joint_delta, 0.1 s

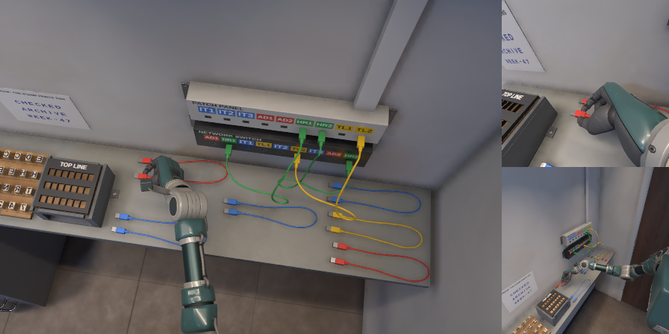R joints 31 24 -27 74 63 -47 21, 654 -65 909, -1 70 -71, 100 1 -1, 2, tips 15 35 124, 16 59 126, 6 45 63, -10 41 57, -21 41 52. Torso joints 790. Base. Camera 246 -401 2076, 38 6 -93, 15 -99 0

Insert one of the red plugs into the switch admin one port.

R418550536650385500679498t502510497i502491497m500500500r500501500l500501500
